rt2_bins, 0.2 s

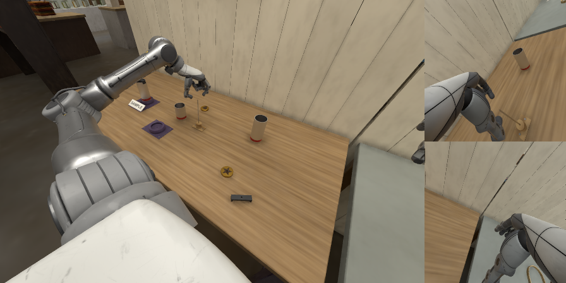R 557 -39 332, 0 0 -100, 100 -8 0, 104, tips 9 -10 133, 25 112 135, 7 113 135, -11 113 131. L 488 601 183, 4 0 -100, -93 36 -4, 27, tips 15 -21 123, 17 -81 123, 6 -47 80, -11 -44 72. Base. Camera 108 64 543, 47 54 -70, 75 -66 0

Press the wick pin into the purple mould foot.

0 128 128 128 128 128 128 0 128 128 128 128 128 128 128 128 128 128 128 128 128 129 113 128 128 126 206 129 124 127 129 132 128 128 128 128 128 128 128 128 128 128
